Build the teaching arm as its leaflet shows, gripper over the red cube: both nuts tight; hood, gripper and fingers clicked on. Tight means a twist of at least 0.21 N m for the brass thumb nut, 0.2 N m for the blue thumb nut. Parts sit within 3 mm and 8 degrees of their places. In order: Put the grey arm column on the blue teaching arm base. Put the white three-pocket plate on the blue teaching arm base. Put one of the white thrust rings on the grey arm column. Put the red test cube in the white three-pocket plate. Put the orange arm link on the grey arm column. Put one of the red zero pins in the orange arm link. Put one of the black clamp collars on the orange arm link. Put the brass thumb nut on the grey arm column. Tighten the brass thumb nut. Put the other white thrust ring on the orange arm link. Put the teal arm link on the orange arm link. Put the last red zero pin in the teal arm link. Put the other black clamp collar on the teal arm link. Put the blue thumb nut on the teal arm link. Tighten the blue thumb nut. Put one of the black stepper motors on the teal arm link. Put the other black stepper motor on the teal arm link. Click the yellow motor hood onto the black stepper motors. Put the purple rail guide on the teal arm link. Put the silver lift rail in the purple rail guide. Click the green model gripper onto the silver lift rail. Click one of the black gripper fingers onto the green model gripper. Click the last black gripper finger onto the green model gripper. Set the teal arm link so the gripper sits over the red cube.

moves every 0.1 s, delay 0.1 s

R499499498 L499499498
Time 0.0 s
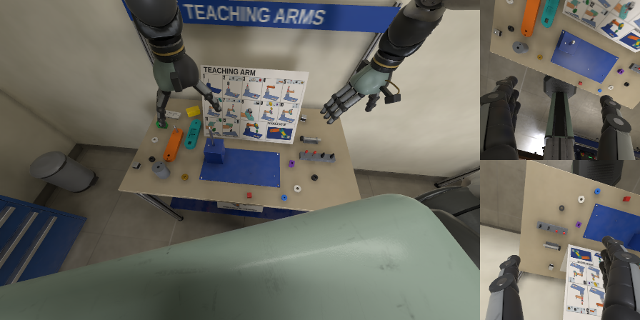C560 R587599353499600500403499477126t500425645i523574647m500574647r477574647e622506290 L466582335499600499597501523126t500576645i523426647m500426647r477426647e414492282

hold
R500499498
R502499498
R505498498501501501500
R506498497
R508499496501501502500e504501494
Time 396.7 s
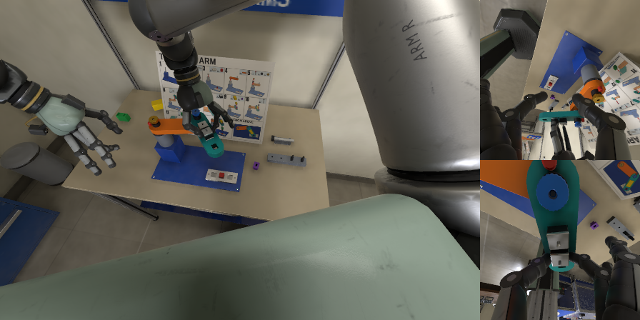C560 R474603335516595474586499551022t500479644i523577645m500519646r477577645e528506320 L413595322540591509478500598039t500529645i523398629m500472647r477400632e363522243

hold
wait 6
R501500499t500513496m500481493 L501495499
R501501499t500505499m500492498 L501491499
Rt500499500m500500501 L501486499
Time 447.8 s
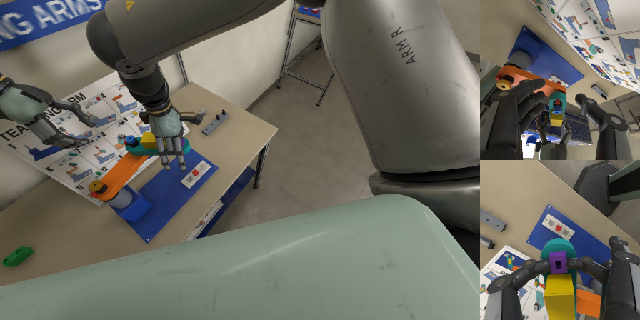C560 R453610326500600499504499400019t500479629i523582644m500516630r477578646e524510321 L391593326541591500499500600048t500534645i523468647m500468647r477468647e366520250

hold
Rt500499499m500500499
Rt500498500m500501500
Rt500494500i500501499m500505500r500502499
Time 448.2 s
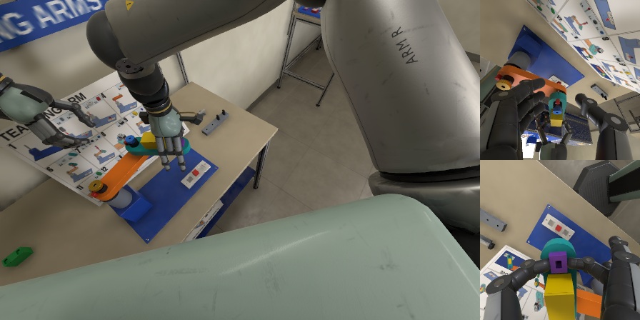C560 R453610326500600499504499400022t500477628i523582644m500517630r477578646e524510321 L391593326541591500499500600048t500534645i523468647m500468647r477468647e366520250

Rt500493500i500511493m500509500r500513493
Rt500493501i500512492m500510500r500514492
Rt500494501i500513491m500508501r500514492
Ri500512491m500506501r500511492
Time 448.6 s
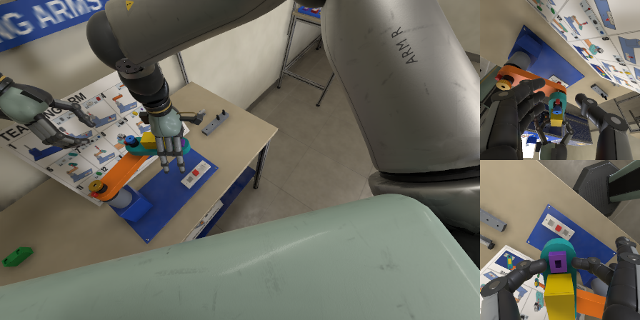C560 R453610326500600499504499400036t500471628i523591638m500525630r477589640e524510321 L391593326541591500499500600048t500534645i523468647m500468647r477468647e366520250

Ri500509493m500503501r500510492
Rt500500501i500506495m500501501r500508493
Rt500504500i500503497m500498501r500506495
Rt500506499i500501499m500496499r500502498
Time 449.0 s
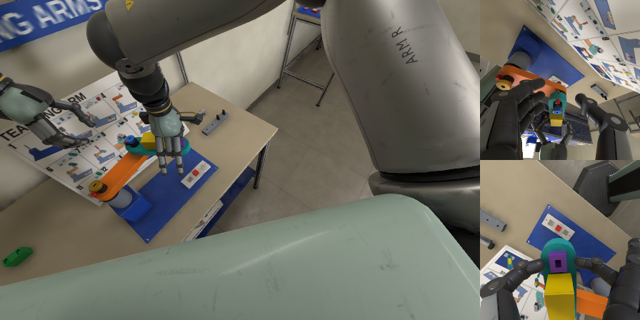C560 R453609326500600499504499400042t500469629i523601630m500528630r477600631e524510321 L391593326541591500499500600048t500534645i523468647m500468647r477468647e366520250

Rt500509498i500496504m500492497r500495504
Rt500510497i500494505m500489496
Ri500494505m500490496r500494505
R502497499t500497501i500503497m500504503r500505496
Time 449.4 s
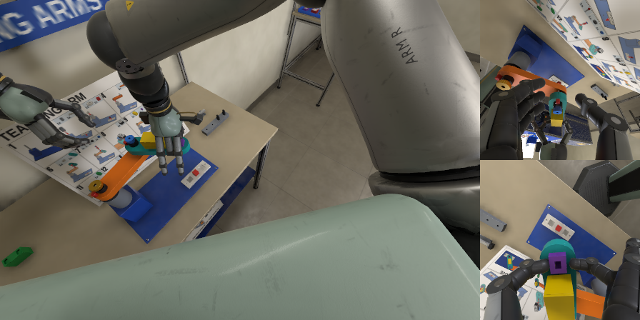C560 R453610326500600499504499400024t500477627i523598633m500519627r477597633e524510321 L391593326541591500499500600048t500534645i523468647m500468647r477468647e366520250

R502493499t500494502i500506495r500506495
R501487499t500493502m500509504
R501481499t500497501m500504501
R501474499m500501500
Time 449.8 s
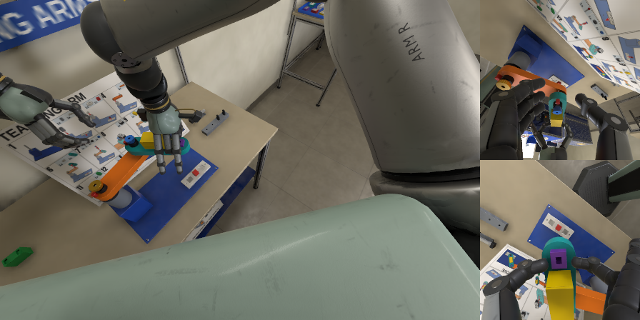C560 R453606326500600499504499400034t500473629i523602629m500525631r477602630e525509320 L391593326541591500499500600048t500534645i523468647m500468647r477468647e366520250

R502468499t500501500
R501467499
R501471499
R501478498
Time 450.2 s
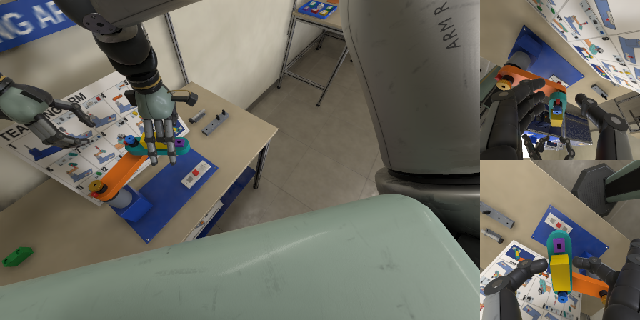C560 R453593326500600500504500400034t500473629i523603629m500525631r477602629e526502317 L391593326541591500499500600048t500534645i523468647m500468647r477468647e366520250

R502484498
R502491499
hold
hold
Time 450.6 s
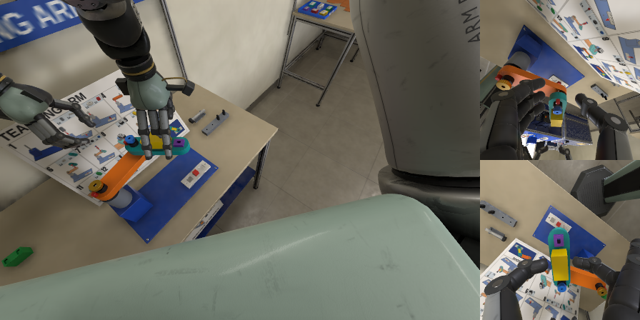C560 R453587326500600499504499400034t500474629i523603629m500525631r477602629e527499314 L391593326541591500499500600048t500534645i523468647m500468647r477468647e366520250

hold
B500499503
R501499499 B501497511
B503494523
B505491535
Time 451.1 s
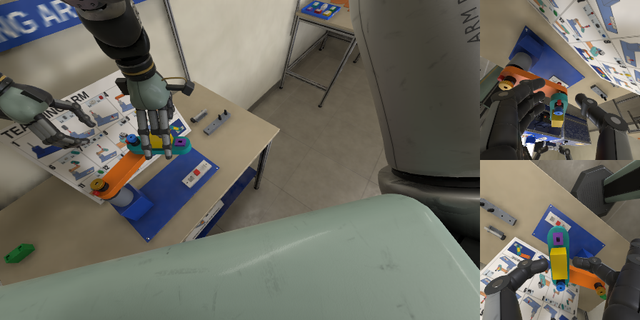C560 R453587326500600499504499400034t500474629i523603629m500525631r477602629e528499314 L391593326541591500499500600048t500534645i523468647m500468647r477468647e366520251

B506488546
B507486556
B509484563
B510482569
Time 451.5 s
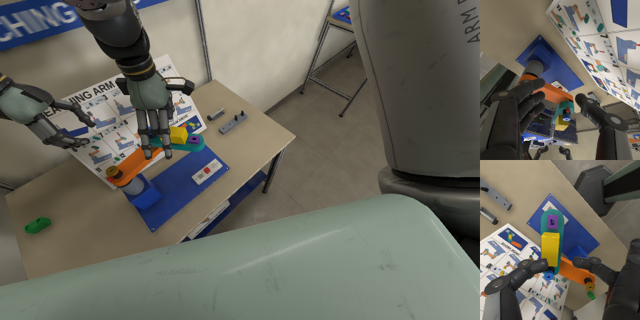C560 R453587326500600499504499400034t500474629i523603629m500525631r477602629e528499313 L391593326541591500499500600048t500534645i523468647m500468647r477468647e366520253

B510481574
B510481575
B510481575
B510481574
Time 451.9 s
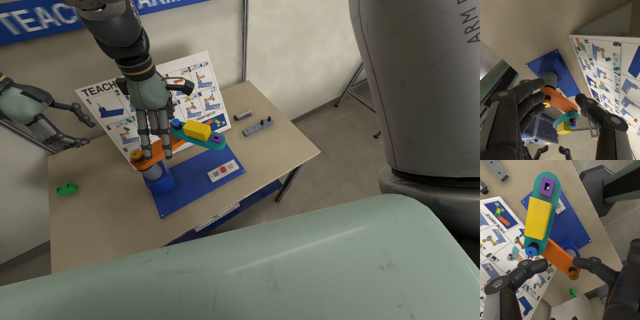C560 R453587326500600499504499400034t500474629i523603629m500525631r477602629e528499313 L391593326541591500499500600048t500534645i523468647m500468647r477468647e366520254

B510482570
B509484563
B507486555
B506489545
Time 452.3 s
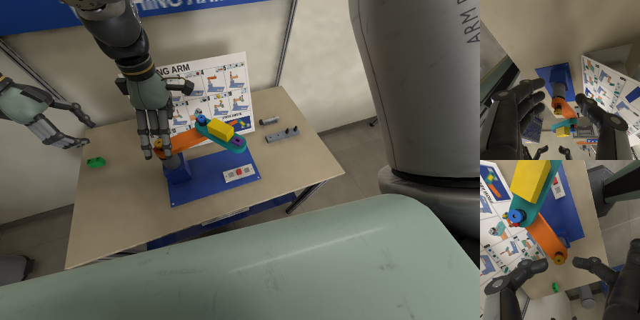C560 R453587326501600499504499400034t500474629i523603629m500525631r477602629e528499313 L390593326541591500499500600048t500534645i523468647m500468647r477468647e366520253

B504491534
B503494523
B501497510
hold
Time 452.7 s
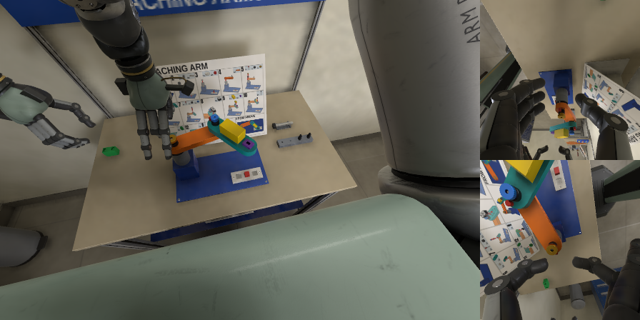C560 R453587326501600500504500400034t500474629i523603629m500525631r477602629e527499314 L390593326541591500499500600048t500534645i523468647m500468647r477468647e366520251

hold
hold
hold
R503499494500502500500t500502500m500497500
R505499487500503500500t500500499m500498499e503495497
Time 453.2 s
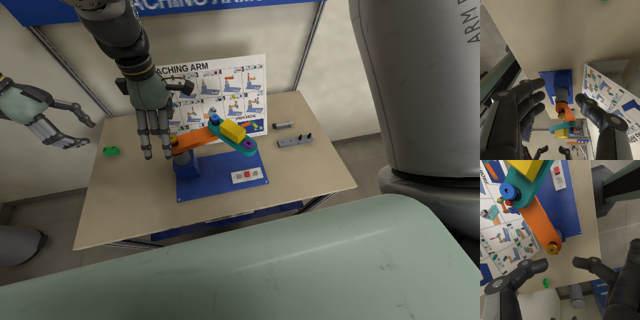C560 R453587326500600499504499400034t500474629i523603629m500525631r477602629e527499314 L391593326541591500499500600048t500534645i523468647m500468647r477468647e366520250

R507499479500505501500t500503499i500498502m500495498r500498502e505492496
R511499474500508501500t500502500i500500499m500498500r500501500e509495500
R524499484500512501500t500501500i500499500m500498500r500500501
R538500500500515501500t500503499i500498502m500494499r500497502
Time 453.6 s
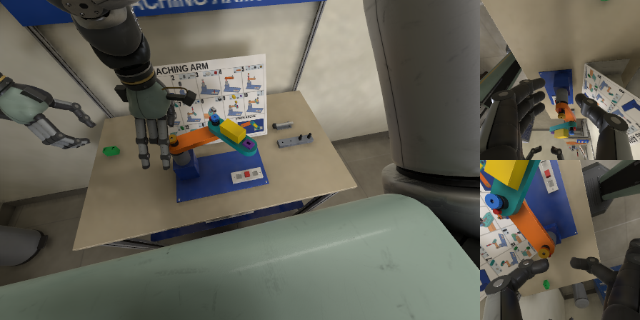C560 R455587318500600500496500400029t500475629i523602630m500522630r477602630e530496314 L391593326541591500499500600048t500534645i523468647m500468647r477468647e366520250

R546500516499517501500t500502500i500502498m500499501r500499500
R549500525499520501500t500501500m500498500r500501499e545503512
R549500529499522501500t500501501m500502501r500503498e544496503
R547499530499523501500i500504496e541497500
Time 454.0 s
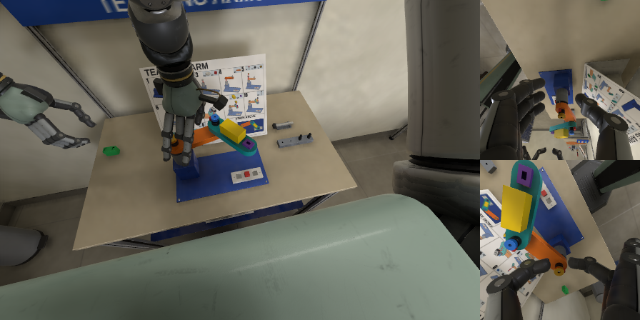C560 R473587323498600499469499405024t500477629i523599632m500519630r477601630e549497320 L391593326541591500499500600048t500534645i523468647m500468647r477468647e366520250

R545498531499524501500e539504502
R545499533499525501500i500503498e536509503
R546500534498527500500e535510502
R546500534498527501500i500503497e531505497
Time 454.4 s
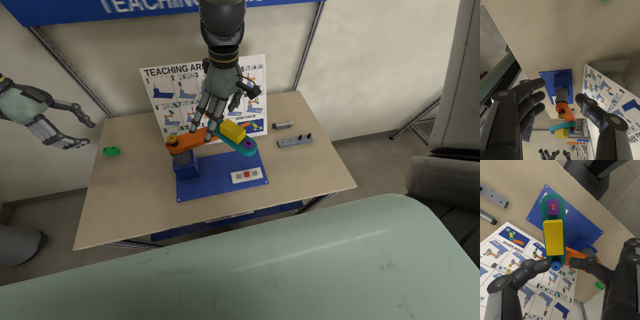C560 R493587338496600499437497422025t500478629i523600632m500520630r477603629e568498320 L390593326541591500499500600048t500534645i523468647m500468647r477468647e366520250

R545500534499527501500e527500493
R545499534499528501500e525504495
R545499533498528501500e522508498
R545499533498528500500
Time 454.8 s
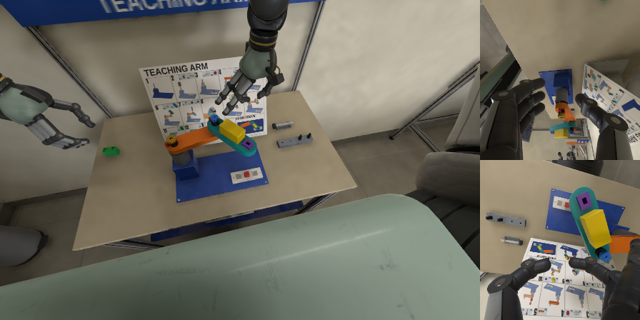C560 R512587354494600498411493455025t500478629i523602629m500520630r477603629e582500318 L390593326541591500499500600048t500534645i523468647m500468647r477468647e366520250

R545499533498528500500
R545500533498529501500
R544501534498529501500
R544503533498528500500
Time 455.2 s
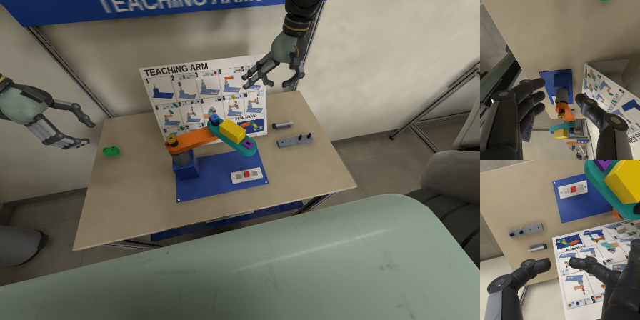C560 R531587369491600497400491498025t500478629i523603629m500520630r477603629e591505318 L390593326541591500499500600048t500534645i523468647m500468647r477468647e366520250

R541511532497528500500e499511507
R537522531497527500500
R529533528498527500500
R522543522498526500500
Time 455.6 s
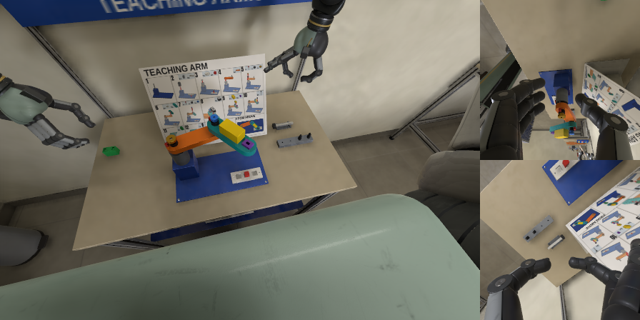C560 R549592384489599496409492540025t500478629i523603629m500520630r477603629e592511321 L390593326540591500499500600048t500534645i523468647m500468647r477468647e365520250

R514549517497525501500
R508552512497525501500
R503554509498524500500
R500555507498522500500
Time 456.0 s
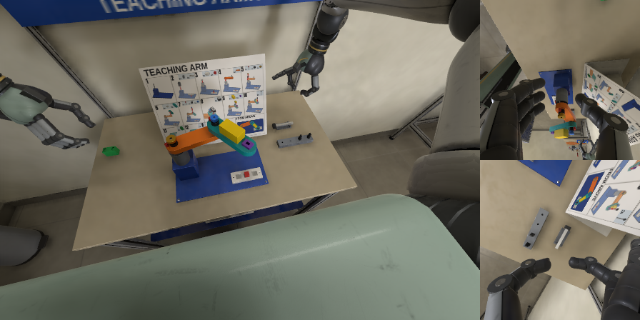C560 R555613393487599496431494572025t500478629i523603629m500520630r477603629e592525327 L390593326540591500499500600048t500534645i523468647m500468647r477468647e365520250

R498551506498520500500
R498548505498518500500
R499543504499515501500
R500538503499512501500
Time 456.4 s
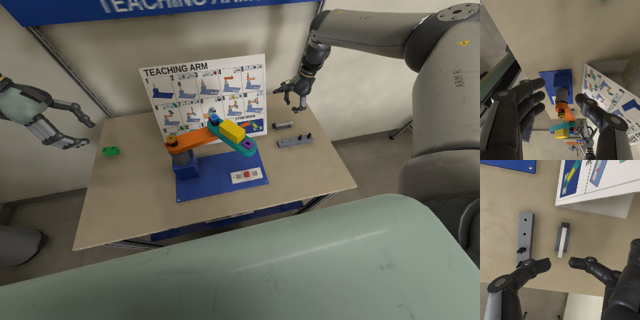C560 R555637396486599496458498591025t500478629i523603629m500520630r477603629e589540331 L390593325540591500499500600048t500534645i523468647m500468647r477468647e365520250

R500531502499510500500
R499525502499508500500
R500518501500505500500
R499512500500503500500
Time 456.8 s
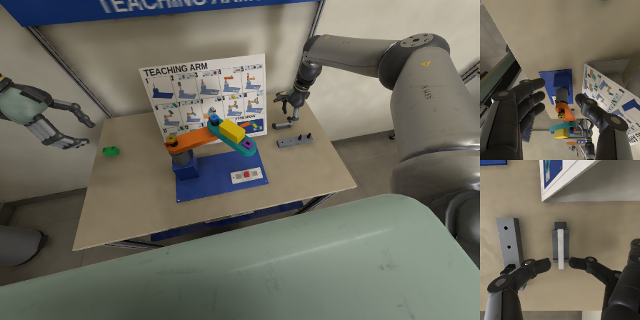C560 R554651398485599496473500596025t500478629i523603629m500520630r477603629e585550333 L390593325540591500499500600048t500534645i523468647m500468647r477468647e365520250

R500505500
hold
hold
hold
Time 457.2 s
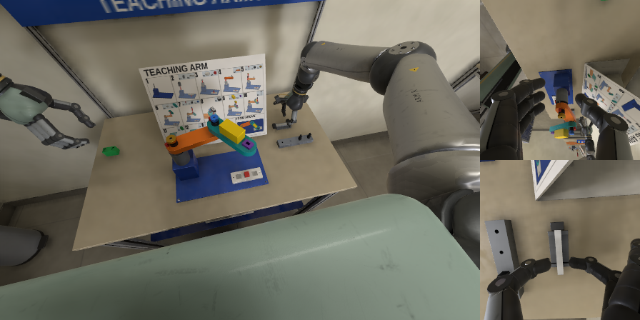C560 R554655398485599496475500597025t500478629i523603629m500520630r477603629e583553334 L390593325540591500499500600048t500534645i523468647m500468647r477468647e366520250

hold
hold
R500499498
R499499498
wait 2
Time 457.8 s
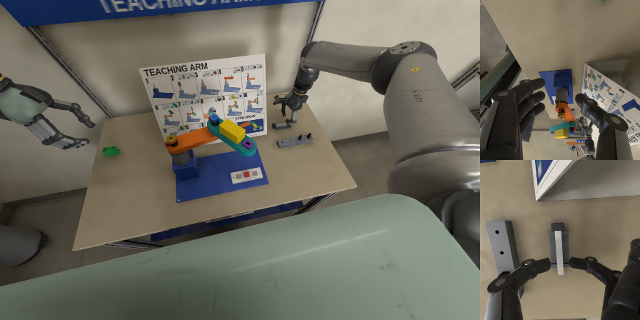C560 R554655398485599496475500597025t500478629i523603629m500520630r477603629e583553334 L390593325540591500499500600048t500534645i523468647m500468647r477468647e366520250

hold
R500503498
R500508498500501500500e494505501
R499514498e492509502
R498518498501501500500e492512503
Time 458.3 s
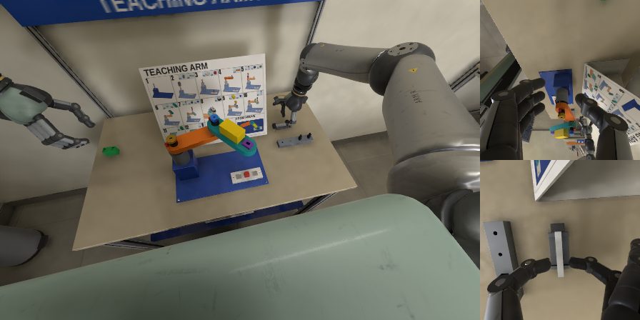C560 R554656398485599496476500597025t500478629i523603629m500520630r477603629e583553334 L390593325540591500499500600048t500534645i523468647m500468647r477468647e366520250

R498518498e492512500
R498515498
R499511498
R499506499
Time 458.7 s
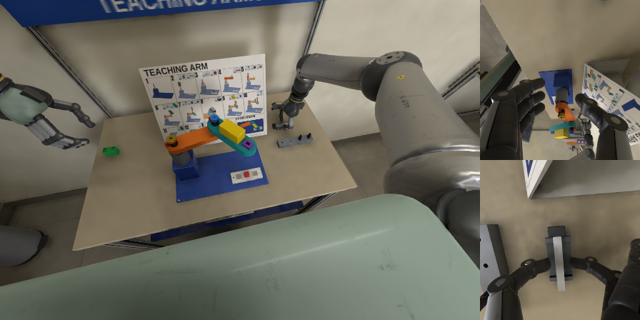C560 R553665398485599496477500597025t500478629i523603629m500520630r477603629e581558334 L390593326540591500499500600048t500534645i523468647m500468647r477468647e365520250

hold
hold
Rt500502499m500498500
Rt500505499m500495500
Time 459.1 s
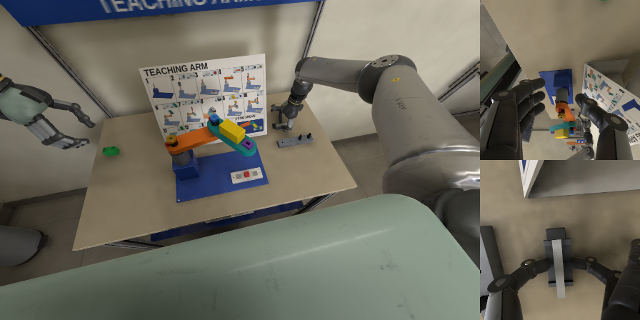C560 R552666398485599497477500597025t500478629i523603629m500520630r477603629e580559334 L390593325540591500499500600048t500534645i523468647m500468647r477468647e366520250

Rt500505500
Rt500504500m500495500
Rt500503500m500495500
Rt500503500m500495500
